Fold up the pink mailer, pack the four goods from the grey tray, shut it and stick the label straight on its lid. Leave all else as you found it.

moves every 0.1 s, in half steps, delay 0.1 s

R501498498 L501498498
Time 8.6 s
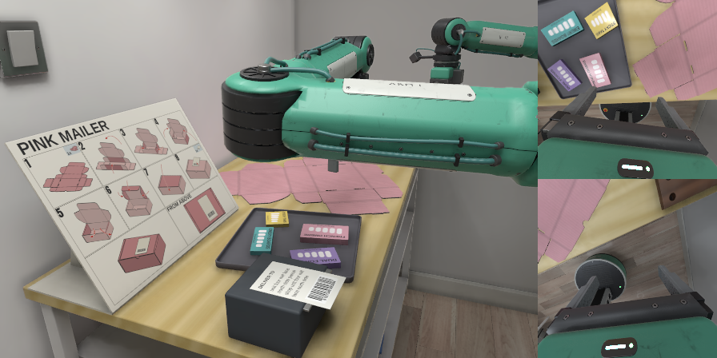C519 R620558538500600500560500580110e710517549 L539567457501600499559500580110e499522374

R501494498 L501494498
R500484496e497486501 L501486498e500488500
R500472496e495472502 L500474496e500476500
R502458496e497460503 L500460496e500464500
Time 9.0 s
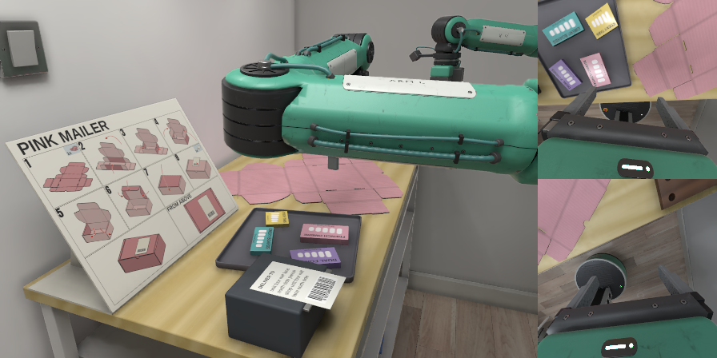C519 R620556538500600500560501580110e710516549 L539565457501600499559500580110e500520374

R502450496e497452501 L502450496e499456502
R501442498e495450502 L501442498e501450503
R501444498e495450502 L501444498e501450503
R501450498e496452500 L501452498e500454500
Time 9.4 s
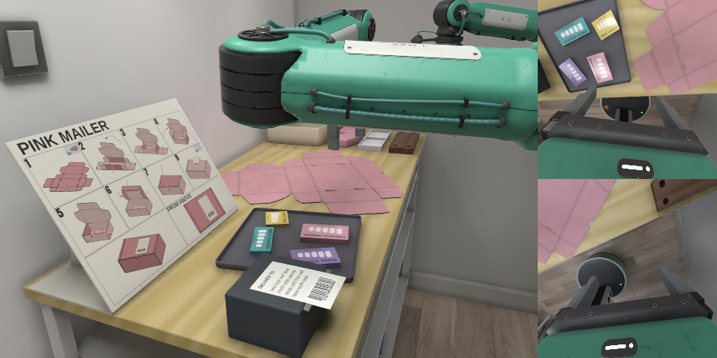C519 R620545538499600500560500580110e710507549 L539554457501600499559500580110e500511374

R499458497e496460500 L502460496e499462502
R499464497e495466502 L500466496e500468500
R502466496e497464503 L499466497e500468500
R502460496e497458501 L501458498e499462502
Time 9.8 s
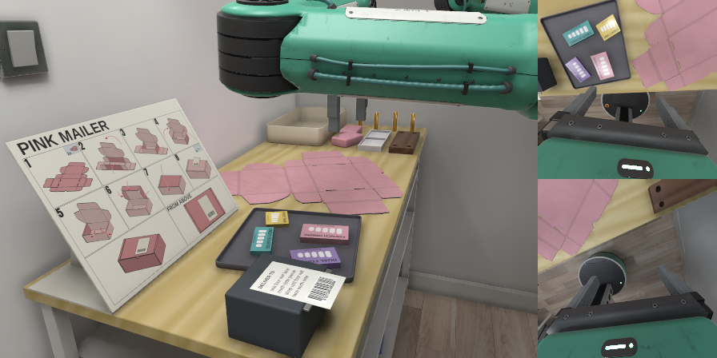C519 R620537538500600500560500580110e710498549 L539546457501600499559500580110e500502374

R502452496e497454501 L501452498e501458503
R501454498e496456500 L502456496e500460500
R499464497e495464502 L502466496e500468500
R499466497e495466502 L501466498e500468500
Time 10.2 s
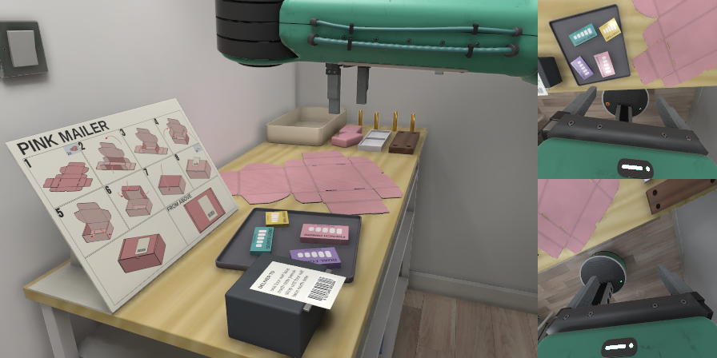C519 R620528538500600500560500580110e710489549 L539537457501600499559500580110e500493374

R502466496e497466501 L499466497e499468502
R502464496e497462501 L500464496e500464500
R502466496e497462501 L502466496e500466500
R500474496e497466501 L502476496e499474502
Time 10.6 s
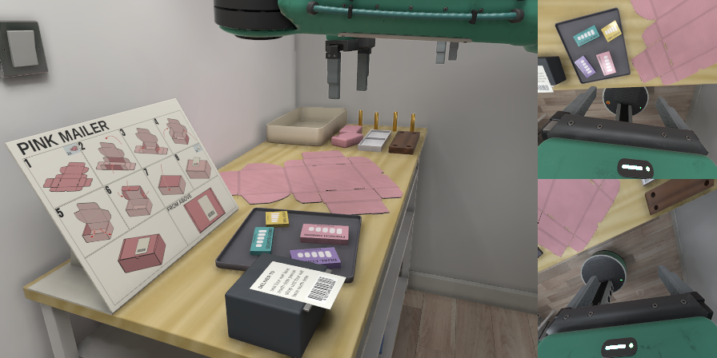C519 R620521538500600500560500580110e710482549 L539530457501600499559500580110e500486374

hold
R501496498
hold
hold
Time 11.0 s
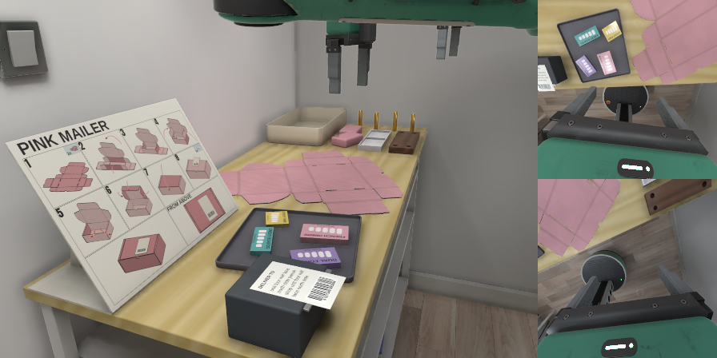C519 R620519538500600500560500580110e710478549 L539528457501600499559500580110e499483374

R500496496
hold
R498498495
R493498491497504503500
R483496484491506505500
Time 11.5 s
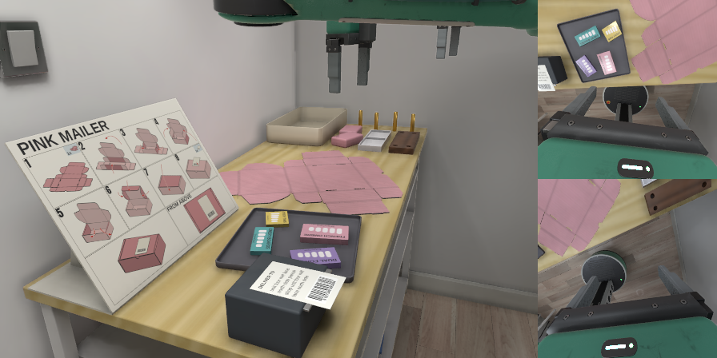C519 R620519538500600500560500580110e710478549 L539528457501600499559500580110e499483374

R473496477487510510500
R464496471482514512500
R457494464477520514500
R447490457472524514500
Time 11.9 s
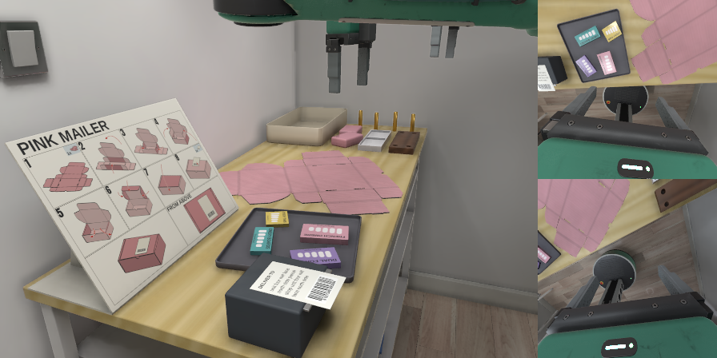C519 R614519534493599491565512575110e708477550 L539528457501600499559500580110e499483374

R436484451467528516500
R428478445460532517500
R421468442452538516500
R414458443446544514500
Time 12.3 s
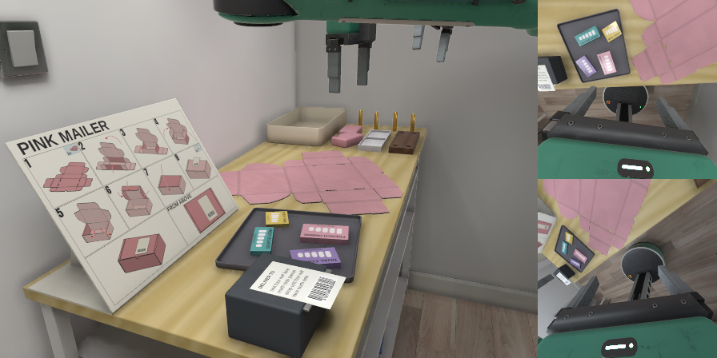C519 R601516525478593470576535555110e704477551 L539528457501600499559500580110e499483374

R406448444441548511500
R398436449432552510500
R394426458423556506500e458500510
R389418474417558501500
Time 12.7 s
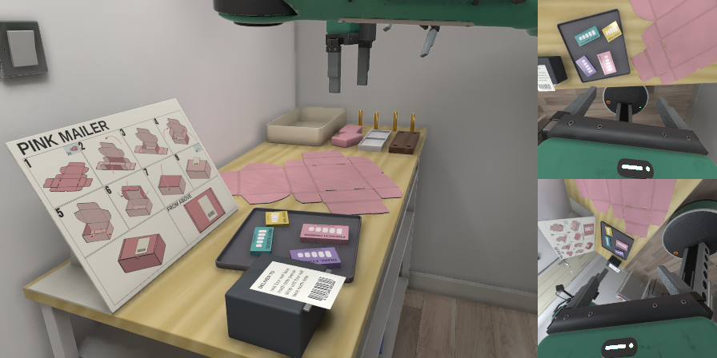C519 R581506514456571445583555506110e696477554 L539528457501600499559500580110e499483374

R387412490410560496500 L501498498
R385412509405562492500
R386416527400562489500
R392424543398560489500
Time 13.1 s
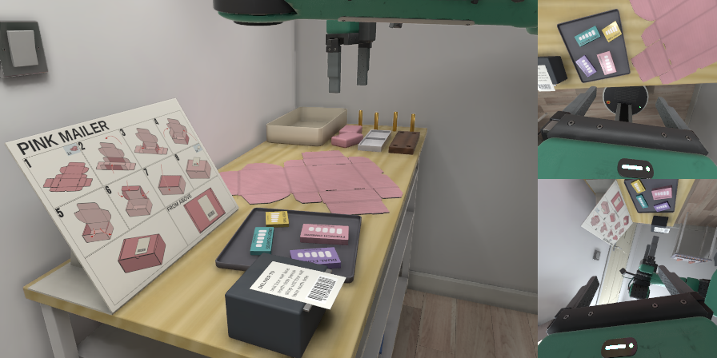C519 R557488512431533436572534440110e687478556 L539528457501600499559500580110e499482374

R404436556401558487500
R418452563403556486500
R434468563410554487500
R449484556418550488500
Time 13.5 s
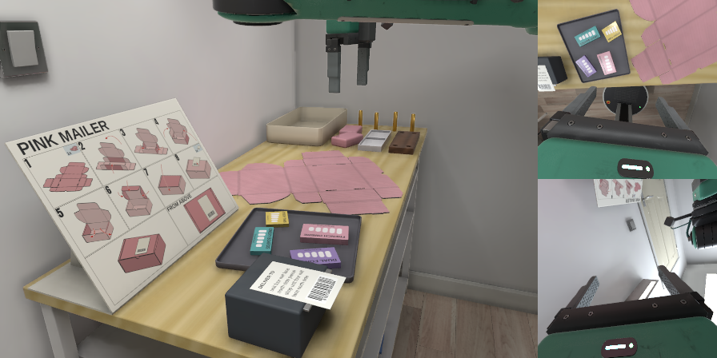C519 R536475523409500458540471413110e678481557 L539528457501600499559500580110e499482374

R466498548428548490500
R481510538437548490500e478510501
R496520529443546486500e482506501
R508530523447544486500e480506500
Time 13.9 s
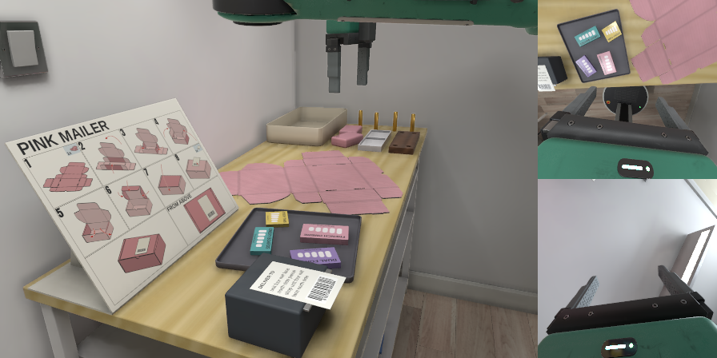C519 R528474534400495494508425434110e673482557 L539528457501600499559500580110e499482374

R517538521450544485500
R523546523448546484500
R526554526444548482500
R528562530435550483500
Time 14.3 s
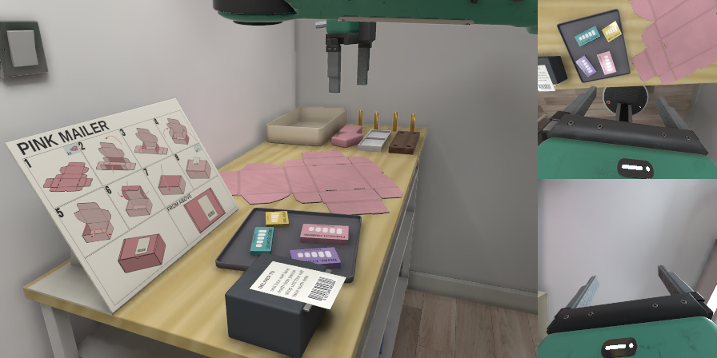C519 R531482540404510526482406470110e670483557 L539528457501600499559500580110e499482374

R530572532427554483500
R530580531417560486500
R528582525414564487500
R525578513416562488500e456528496
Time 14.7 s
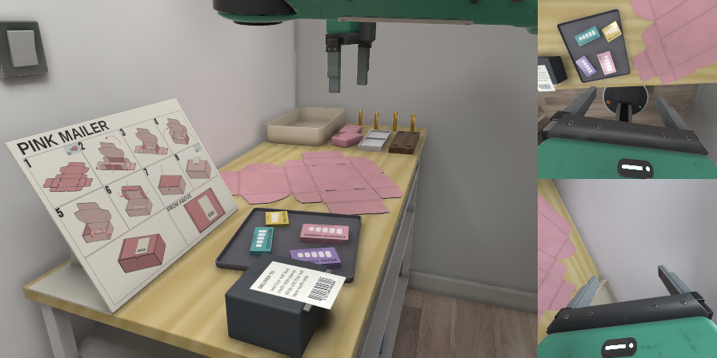C519 R537498547422541547472410532110e664485557 L539528457501600499559500580110e499482374

R523570501422560488500e456532496
R523562492429556489500e461530494
R521552483438552488500e464532493
R520544478445548487500 L502498496
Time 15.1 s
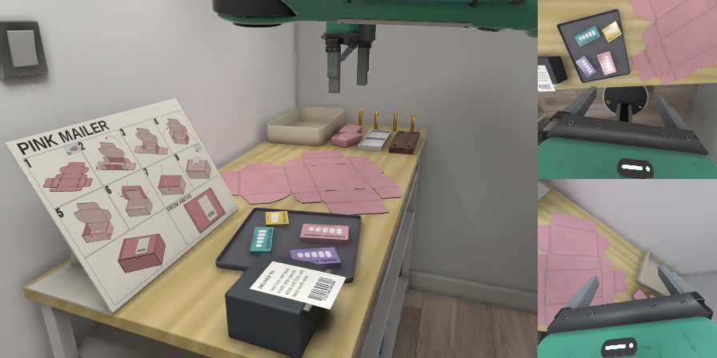C519 R542514549447574541492447585110e656491556 L539528457501600499559500580110e499482374

R517538475449542487500
R515530476457536488500
R515522476464530489500
R514516478470526489500e476518494
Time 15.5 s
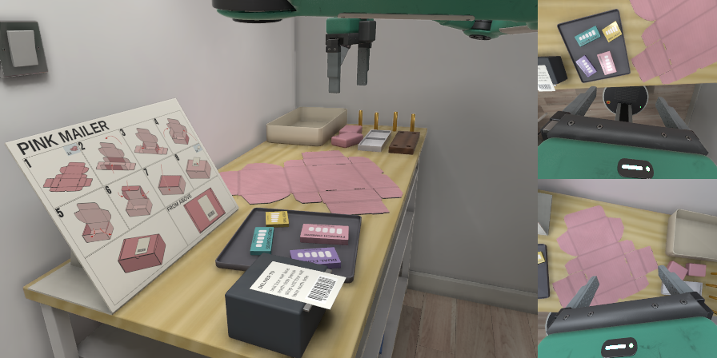C519 R545523544465591523518482597110e650496555 L539528457501600499559500580110e499482374

R511512481478520490500e483522495
R509506484483514493500
R507502490489510495500
hold
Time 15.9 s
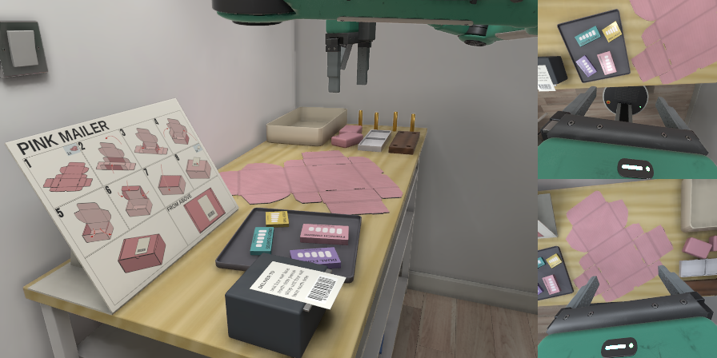C519 R547526541474596511533498594110e648499554 L539527457501600499559500580110e499482374

R502500496
R502498496500500500500
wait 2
R501498498
hold
R502496496
hold
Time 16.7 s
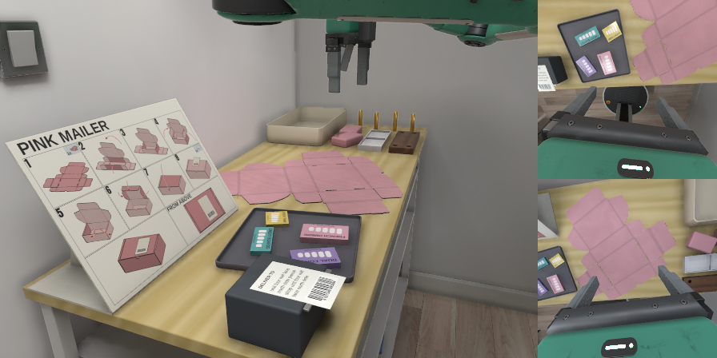C519 R548526540475597509535500594110e647500554 L539528457501600499559500580110e499482374

hold
hold
B500498501
B500492505
B500483510
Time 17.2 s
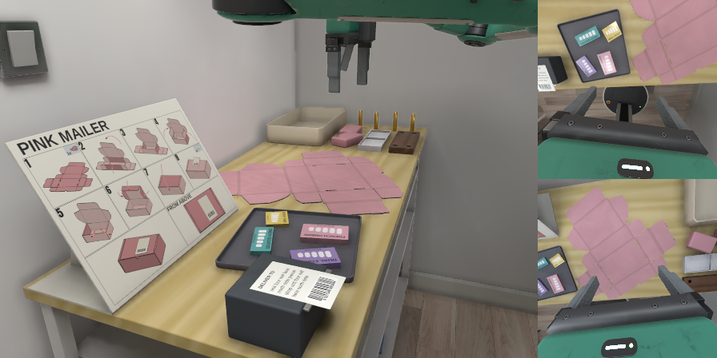C519 R548526540475597509535500594110e647499554 L539528457501600499559500580110e500482374

B500473516
B499463521
B499454526
B500447530
